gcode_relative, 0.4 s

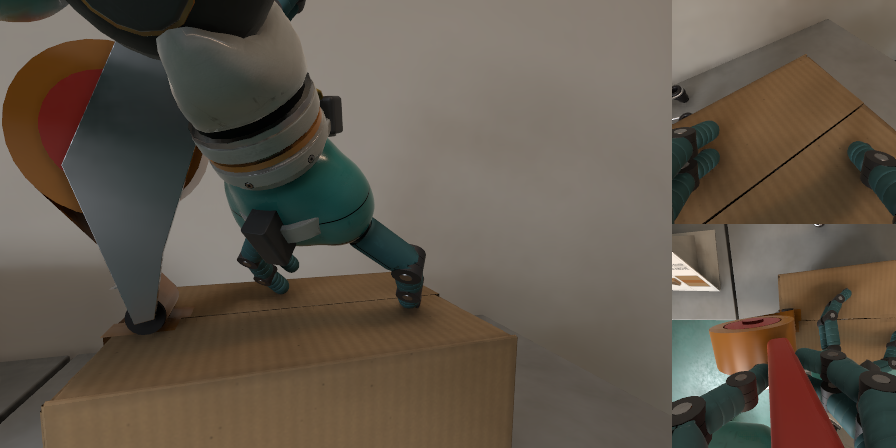R 445 -87 415, 8 28 -96, -24 -93 -29, 15, tips 0 -16 144, 12 16 146, -12 17 147. L 428 -175 212, 51 -55 -66, -77 -63 -7, 98, tips 0 58 146, 12 -57 147, -12 -58 147. Base. Camera 188 -43 287, 88 -47 -9, -47 -88 0

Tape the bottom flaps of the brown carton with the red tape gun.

T1 G91 G1 X0.8 Y-0.3 Z-1.6 A-0.1 B0.5 C-0.2 S0.4
T1 M100 (thumb) 0.0 -0.9 1.0
T2 G91 G1 X-2.1 Y-1.9 Z15.3 A-0.1 B0.3 C1.3 S97.6
T2 M100 (middle) 0.0 1.1 0.2
